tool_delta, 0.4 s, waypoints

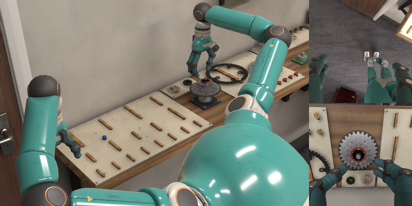R 138 933 1699, -2 100 -2, -75 -3 -66, 53, tips 0 -35 145, 12 35 147, -12 34 146. L -279 807 979, 0 100 0, 50 0 87, 126, tips 0 75 145, 12 -74 147, -12 -74 147. Base. Camera 1913, -3 53 85, 100 5 0

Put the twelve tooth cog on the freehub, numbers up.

R414520518501500467502t500499500i500501500m500501500 L501500500500500500500 B500500500
